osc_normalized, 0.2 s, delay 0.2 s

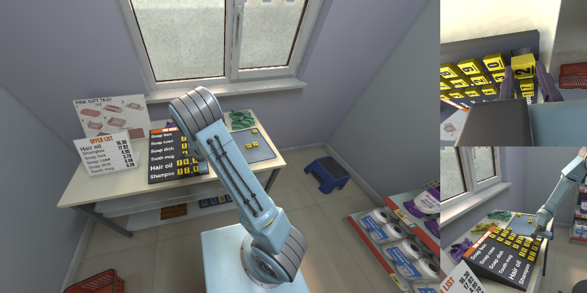R 522 165 75, 26 0 -97, -97 -1 -26, 32. Camera 18 168 732, 67 -14 -73, -21 -98 0

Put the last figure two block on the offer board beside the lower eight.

[0.000, 0.000, -0.004, 0.000, 0.000, 0.000, 0.96]
